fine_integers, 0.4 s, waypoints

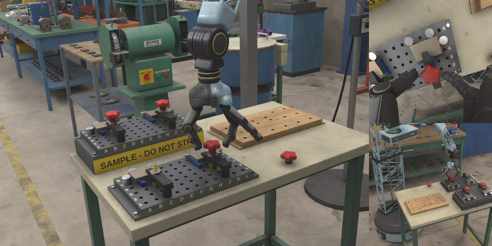R 608 299 107, 0 0 -100, -70 -71 0, 57, tips 0 -41 176, 30 123 159, 0 39 178, -30 124 157. Camera -29 1169 570, 60 -72 -35, -78 -63 -6
60834,29880,10665,29043,-11896,12,5662,0,-4091,17570,3034,12288,15868,0,3901,17820,-3034,12433,15688

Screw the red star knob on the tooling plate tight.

60906,29889,10631,29022,-11952,15,4742,0,-3591,17570,3034,12521,15673,0,3392,17820,-3034,12405,15742
